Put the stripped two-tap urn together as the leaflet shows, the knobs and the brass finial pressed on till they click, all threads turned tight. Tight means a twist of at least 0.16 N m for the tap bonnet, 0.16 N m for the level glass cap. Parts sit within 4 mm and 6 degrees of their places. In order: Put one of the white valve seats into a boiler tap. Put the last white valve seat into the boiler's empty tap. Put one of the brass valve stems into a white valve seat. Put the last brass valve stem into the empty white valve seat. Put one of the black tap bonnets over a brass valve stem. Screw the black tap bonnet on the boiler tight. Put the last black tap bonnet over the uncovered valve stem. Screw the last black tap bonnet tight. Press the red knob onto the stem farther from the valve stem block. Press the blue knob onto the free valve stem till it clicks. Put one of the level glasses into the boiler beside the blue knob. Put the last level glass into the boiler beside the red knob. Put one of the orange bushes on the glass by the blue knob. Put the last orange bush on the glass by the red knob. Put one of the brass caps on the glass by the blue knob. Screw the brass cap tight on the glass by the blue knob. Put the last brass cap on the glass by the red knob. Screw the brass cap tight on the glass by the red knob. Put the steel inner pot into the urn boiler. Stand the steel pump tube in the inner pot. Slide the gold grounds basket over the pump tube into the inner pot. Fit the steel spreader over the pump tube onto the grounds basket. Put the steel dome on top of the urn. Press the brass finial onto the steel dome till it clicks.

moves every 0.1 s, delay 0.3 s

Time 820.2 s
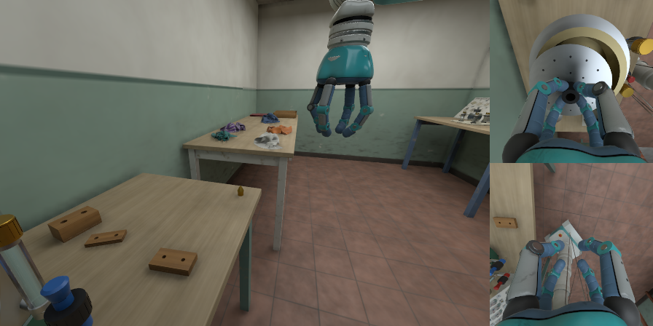C521 R541516334500600499563499422033t500477623i523500623m500523623r477500623e611459316 L388515288499600503586499551018t500513623i515500622m500482623r483500622e375472217

L501501499t501472480m504539468
L501500499t501472480m504539468
L500499499t501472480i461501465m504539468r536501472
L499499500t501472480m504539468
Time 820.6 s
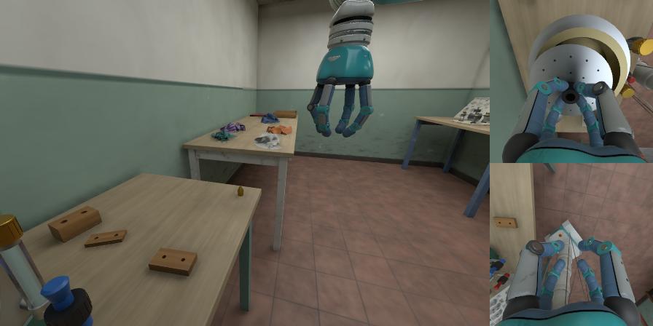C521 R541516334500600499563499422033t500477623i523500623m500523623r477500623e611459316 L388515288499600503586499551018t500513623i515500622m500482623r483500622e375472217

Lt501472479i461501464m504539468r536501471
Lt501472480m504539468
L501500499t501472480m504539468
L501501499t501472480m504539468r536501472
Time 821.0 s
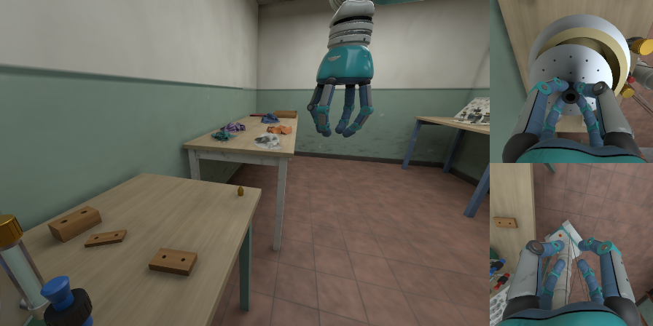C521 R541516334500600499563499422033t500477623i523500623m500523623r477500623e611459316 L388515288499600503586499551018t500513623i515500623m500482623r483500622e375472217

L500500500t501472480m504539468r536501472
L500499501t501472480m504539468r536501472
L500499500t501472480m504539468r536501472
Lt501472480m504539468r536501472
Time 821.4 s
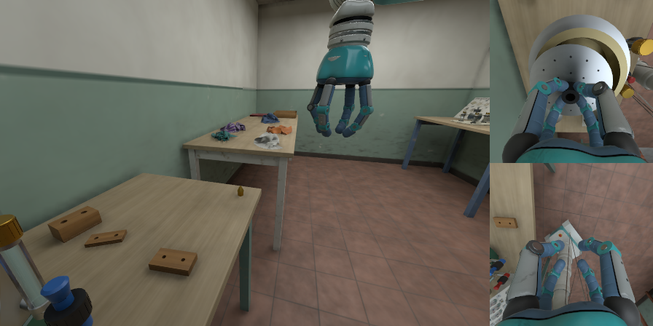C521 R542515337500600499562499422033t500477623i523500623m500523623r477500623e611458318 L388515292499600503586499550018t500513623i515500622m500482623r483500622e374471220

L501500499t501472480m504539468r536501472
Lt502472480i461501464m504539468r536501472
L500501499t502472480m504539468r536501472
L500500500t502472480m504539468r536501472
L501499501t502472480m504539468r536501472
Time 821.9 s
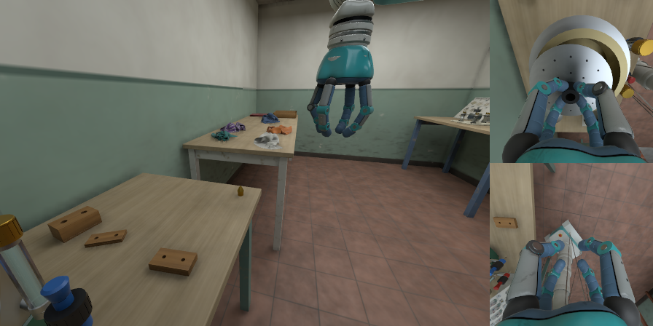C521 R541516334500600499563499422033t500477623i523500623m500523623r477500623e611459316 L388515288499600503586499551018t500513623i515500622m500482623r483500622e375472217

Lt502472480m504539468r536501472
Lt502472480i461501464m504539468r536501472
Lt502472480i461501464m504539468r536501472
L500500499t502472480m504539468r536501472
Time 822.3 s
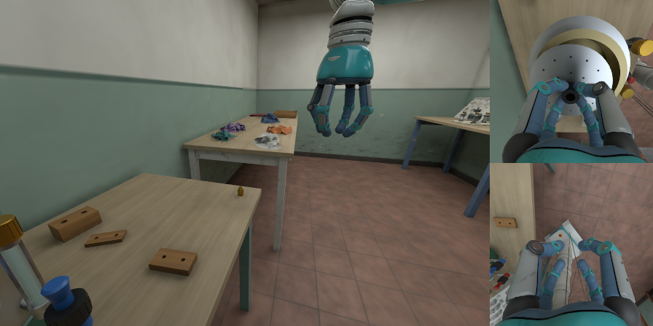C521 R542515337500600499562499422033t500477623i523500623m500523623r477500623e611458318 L388514292499600502586499550018t500513623i515500622m500482623r483500622e374471221

Lt502472480m504539468r536501472
L501499501t502472480m504539468r536501472
L501498502t502472480m504539468r536501472
L501498501t502472480i461501464m504539468r536501472
L502497500t502472480i461501464m504539468r536501472
L503497499t502472479i461501464m504539468r536501472
L502498499t502472479i461501464m504539468r536501472
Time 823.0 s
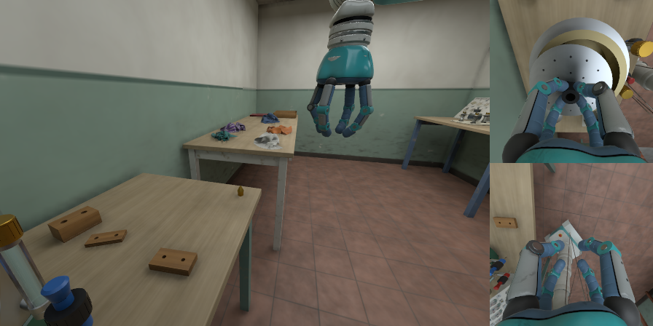C521 R541516334500600499563499422033t500477623i523500623m500523623r477500623e611459316 L389515289499600502586499551018t500513623i515500622m500482623r483500622e375472218

L501500499t502472479i461501464m504539468r536501472
Lt502472479i461501464m504539468r536501472
L500500499t502472479i461501464m504539468r536501472
L500500500t502472480m504539468r536501472
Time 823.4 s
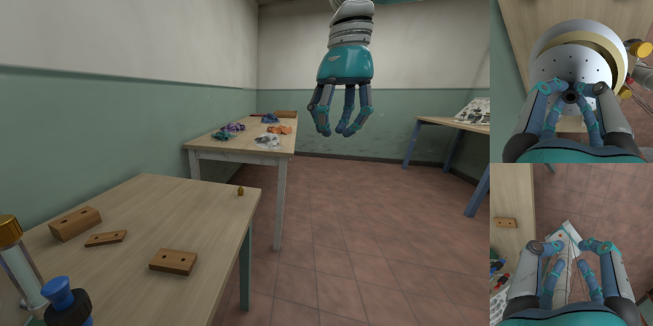C521 R541516334500600499563499422033t500477623i523500623m500523623r477500623e611459316 L389515289499600502586499551018t500513623i515500622m500482623r483500623e375472218

L499500499t502472480m504539468r536501472
Lt502472480m504539468r536501472
L501499499t502472480m504539468r536501472
L502499499t502472480m504539468r536501472
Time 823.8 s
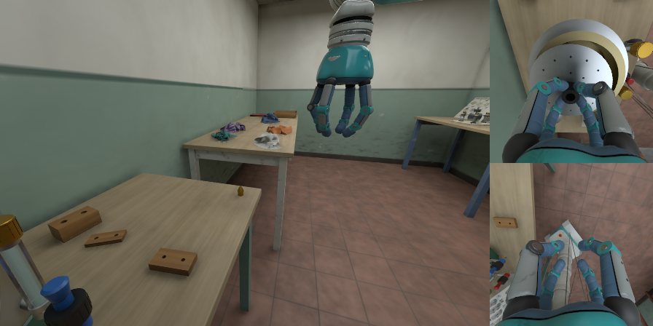C521 R541516334500600499563499422033t500477623i523500623m500523623r477500623e611459316 L389515289499600503586499551018t500513623i515500622m500482623r483500622e375472218

Lt502472479i461501464m504539468r536501472
L502497499t502472480m504539468r536501472
Lt502472480m504539468r536501472
L501498499t502472479i461501464m504539468r536501472
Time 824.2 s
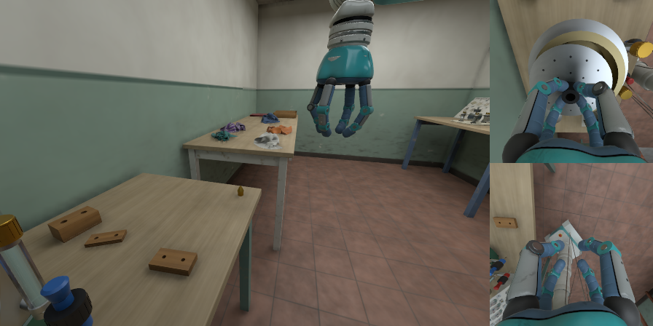C521 R541516334500600499563499422033t500477623i523500623m500523623r477500623e611459316 L389515289499600503586499551018t500513623i515500622m500482623r483500622e375472218

L501497498t502472479i461501464m504539468r536501472
L501497498t502472479i461501464m504539468r536501472
L501498498t502472479i461501464m504539468r536501472
L501500499t502472479i461501464m504539468r536501472
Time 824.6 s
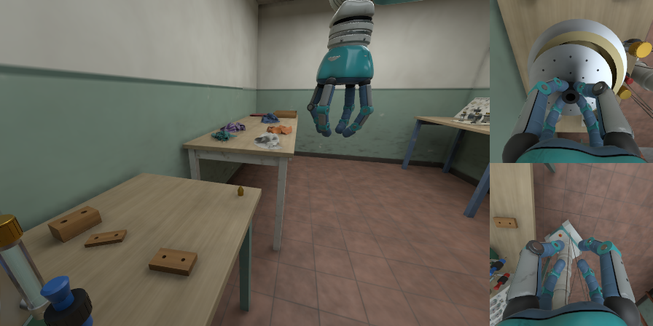C521 R541516334500600499563499422033t500477623i523500623m500523623r477500623e611459316 L390515289499600502586499551018t500513623i515500622m500482623r483500622e375472218

Lt502472479i461501464m504539468r535501472
L501500499t502472479i461501464m505539468r535501472
L500500499t502472480i461501464m505539468r535501472
L500501499t502472479i461501464m505539468r535501472
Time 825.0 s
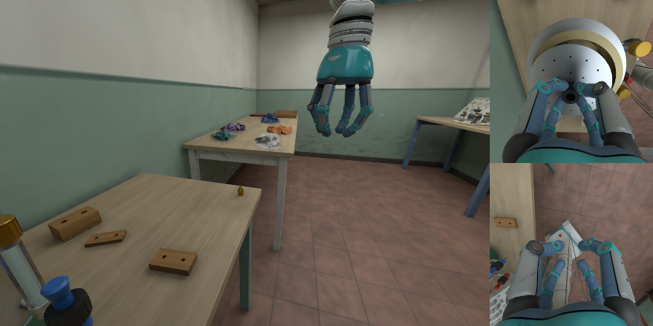C521 R541516334500600499563499422033t500477623i523500623m500523623r477500623e611459316 L390515289499600503586499551018t500513623i515500622m500482623r483500623e375472218

Lt502472479i461501464m505539468r535501472
L500500500t502472480i461501465m505539468r535501472
L500499499t502472480i461501465m505539468r535501472
L501499498t502472480i461501464m505539468r535501472
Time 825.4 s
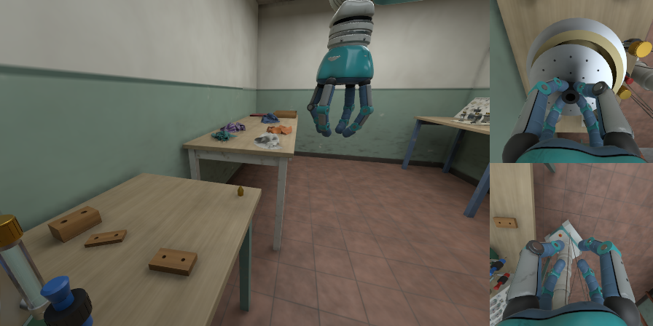C521 R541516334500600499563499422033t500477623i523500623m500523623r477500623e611459316 L390515289499600503586499551018t500513623i515500622m500482623r483500622e375472218

L501499497t502472479m505539468r535501472
L500497497t502472479i461501464m505539468r535501472
Lt502472480i461501465m505539468r535501472
Lt502472480i461501464m505539468r535501472
L501497498t502472479i461501464m505539468r535501472
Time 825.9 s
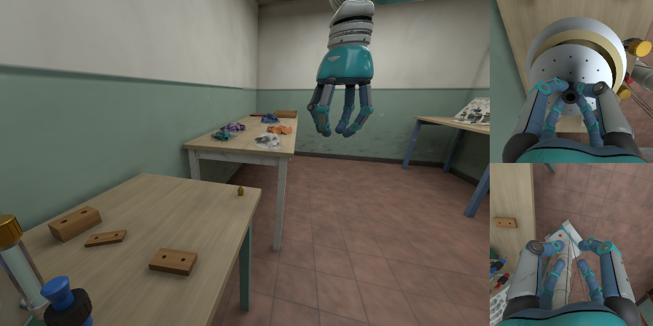C521 R541516334500600499563499422033t500477623i523500623m500523623r477500623e611459316 L390515288499600502586499551018t500513623i515500622m500482623r483500622e375472217

Lt502472479i461501464m505539468r535501472
L500497499t502472479i461501464m505539468r535501472
Lt502472480i461501464m505539468r535501472
Lt502472480i461501464m505539468r535501472
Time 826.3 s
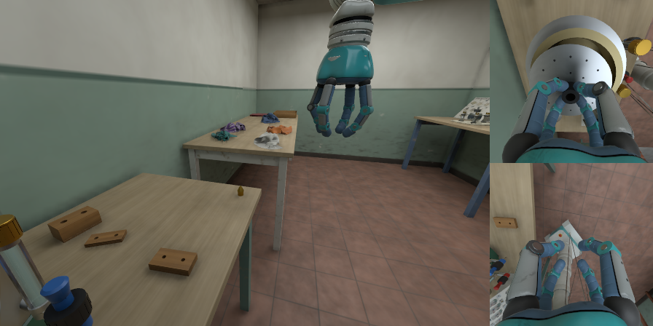C521 R541516334500600499563499422033t500477623i523500623m500523623r477500623e611459316 L390515288499600503586499551018t500513623i515500622m500482623r483500622e375472217

Lt502472479i461501464m505539468r535501472
L500496499t502472479i461501464m505539468r535501472
L500492499t502472479i461501464m505539468r535501472
L501490499t502472480i461501464m505539468r535501472
L501490499t502472480i461501464m505539468r535501472
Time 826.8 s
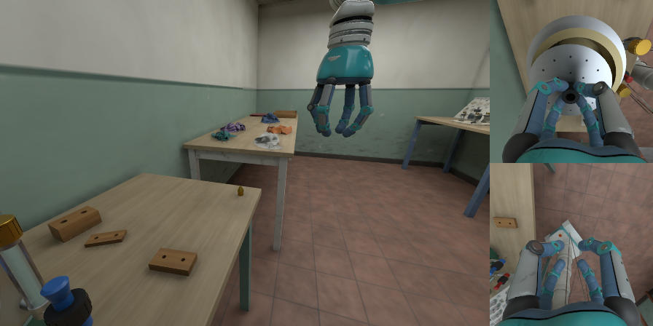C521 R541516334500600499563499422033t500477623i523500623m500523623r477500623e611459316 L390515288499600503586499551018t500513623i515500622m500482623r483500622e375472217

L501493499t502472479i461501464m505539468r535501472
Lt502472479i461501464m505539468r535501472
Lt502472479i461501464m505539468r535501472
Lt502472479i461501464m505539468r535501472
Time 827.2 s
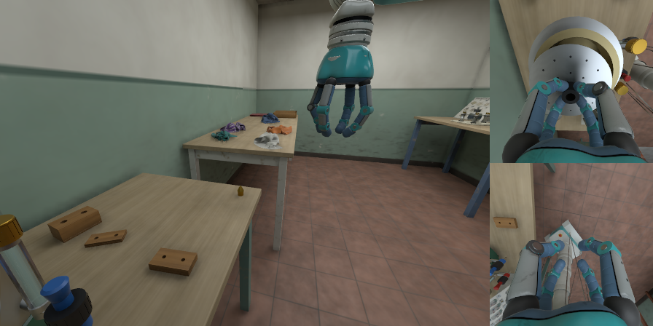C521 R541516334500600499563499422033t500477623i523500623m500523623r477500623e611459316 L390511288499600503586499551018t500513623i515500622m500482623r483500622e375470217

Lt502472479i461501464m505539468r535501472
L500498499t502472479i461501464m505539468r535501472
Lt502472479i461501464m505539468r535501472
Lt502472479i461501464m505539468r535501472
Lt502472479i461501464m505539468r535501472
L500499500t502472479i461501464m505539468r535501472
L499501500t502472479i461501464m505539468r535501472
L498503500t502472479i461501464m505539468r535501472
L498504500t502472479i461501464m505539468r535501472
L498504501t502472479i461501464m505539468r535501472
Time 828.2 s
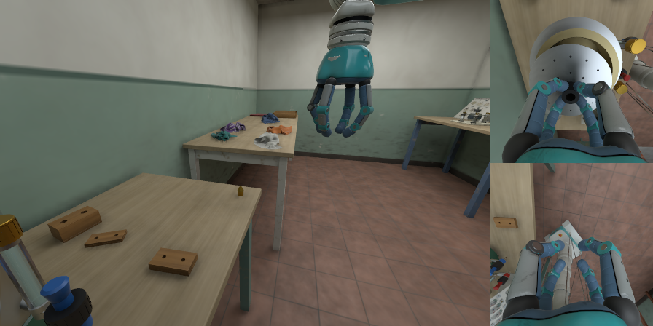C521 R541516334500600499563499422033t500477623i523500623m500523623r477500623e611459316 L390511288499600503586499551018t500513623i515500622m500482623r483500622e375470217

L499503500t502472479i461501464m505539468r535501472
L500502499t502472479i461501464m505539468r535501472
L500502499t502472479i461501464m505539468r535501472
L500502499t502472479i461501464m505539468r535501472
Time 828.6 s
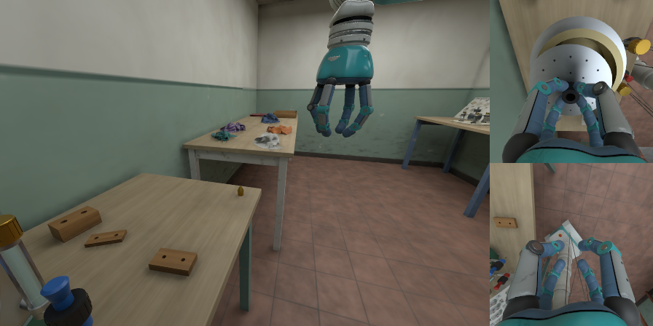C521 R541516334500600499563499422033t500477623i523500623m500523623r477500623e611459316 L389513288499600503586499551018t500513623i515500622m500482623r483500622e375471217

L500502499t502472479i461501464m505539468r535501472
L500501499t502472479i461501464m505539468r535501472
L501501499t502472480m505539468r535501473
L501503499t502472480m505539468r535501473
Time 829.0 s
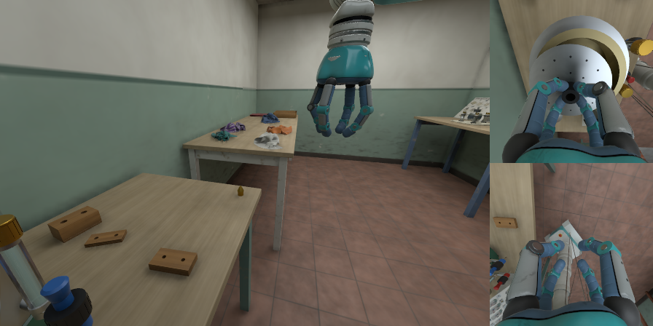C521 R541516334500600499563499422033t500477623i523500623m500523623r477500623e611459316 L388515288499600503586499551018t500513623i515500622m500482623r483500622e375472217

L500498499t502472480i461501465m505539468r535501473
Lt502472480i461501465m505539468r535501473
Lt502472480i461501464m505539468r535501473
Lt502472480m505539468r535501473
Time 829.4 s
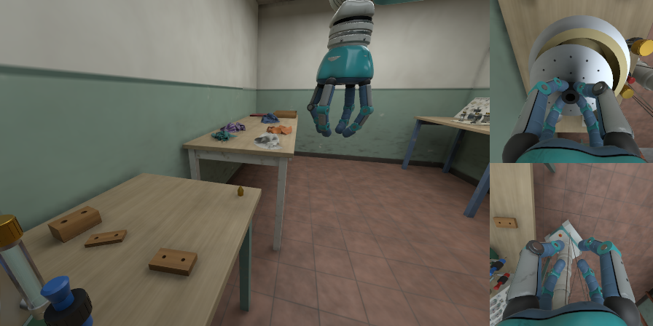C521 R542515337500600499562499422033t500477623i523500623m500523623r477500623e611458318 L388515292499600503586499550018t500513623i515500622m500482623r483500622e374472221

Lt502472480i461501464m505539468r535501473
Lt502472479i461501464m505539468r535501472
L501499500t502472479i461501464m505539468r535501472
L501499501t502472480m505539468r535501473
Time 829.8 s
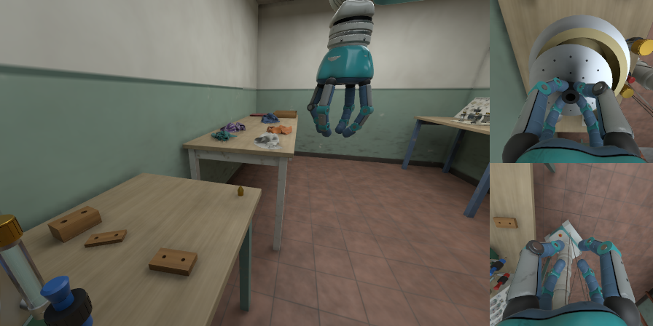C521 R541516334500600499563499422033t500477623i523500623m500523623r477500623e611459316 L388515288499600503586499551018t500513623i515500622m500482623r483500622e375472217

Lt502472480i461501464m505539468r535501473
L500500500t502472480i461501464m505539468r535501473
Lt502472480i461501464m505539468r535501473
L499500499t502472480i461501464m505539468r535501473
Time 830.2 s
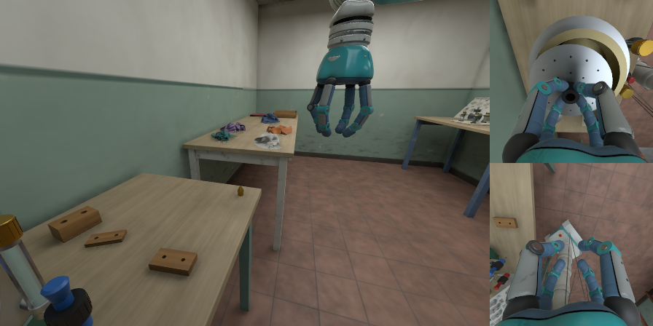C521 R541516334500600499563499422033t500477623i523500623m500523623r477500623e611459316 L389515289499600503586499551018t500513623i515500622m500482623r483500622e375472217

L499500498t502472480i461501464m505539468r535501473
Lt502472480i461501464m505539468r535501473
L501500498t502472480i461501464m505539468r535501473
L501499498t502472480m505539468r535501473
